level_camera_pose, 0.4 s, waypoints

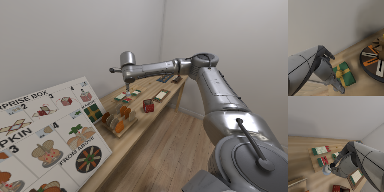R -110 330 591, -1 100 0, -12 0 99, 3, tips 16 35 134, 17 60 136, 7 48 70, -11 45 62. L -730 454 20, 0 100 0, 90 0 -43, 68, tips 9 6 134, 16 -108 135, 6 -47 80, -11 -44 71. Base. Camera 513, 0 56 83, 100 0 0
R472583398499600500488500599003t500500500i500500500m500500500r500500500 L318613255500600500590500457068t500500500i500500500m500500500r500500500 B500500500

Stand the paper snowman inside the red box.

R501586393500600500538500593000t501507498i501494498m500500499r500500501 L317613255500600500590500457068i500501500
